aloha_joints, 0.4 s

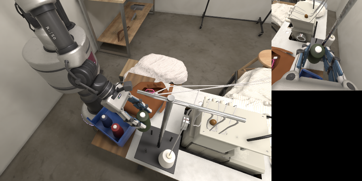R joints 32 42 114 -53 -26 -152, 576 -232 324, 70 -2 -71, -3 -100 0, 53. Torso joints 216. Camera 667 -420 810, -26 50 -83, 93 36 -8
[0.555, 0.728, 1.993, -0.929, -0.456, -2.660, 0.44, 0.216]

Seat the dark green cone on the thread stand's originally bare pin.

[0.514, 0.813, 1.867, -0.933, -0.420, -2.613, 0.36, 0.216]
